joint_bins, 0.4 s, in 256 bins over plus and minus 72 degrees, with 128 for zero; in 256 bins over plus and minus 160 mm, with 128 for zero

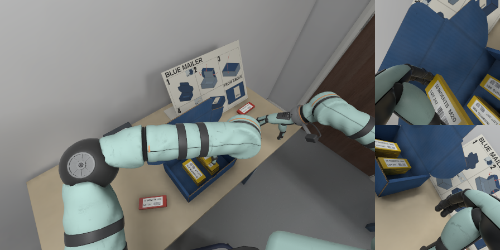R joints 65 83 -40 110 120 -74 16, 502 -256 153, 0 0 -100, 68 73 0, 68, tips 13 -1 105, 18 79 106, 3 79 105. L joints 123 35 -82 102 133 -132 155, 455 7 208, -7 16 -99, -93 -36 1, 81, tips 13 16 101, 18 -92 102, 4 -92 105. Torso joints 217. Base. Camera 196 101 695, 59 -11 -80, -19 -98 -1

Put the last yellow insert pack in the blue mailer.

129 128 128 128 128 128 129 215 128 128 128 128 128 128 128 128 128 113 107 120 106 108 136 131 255 128 128 128 128 128 128 128 128 128 128 128 128 128
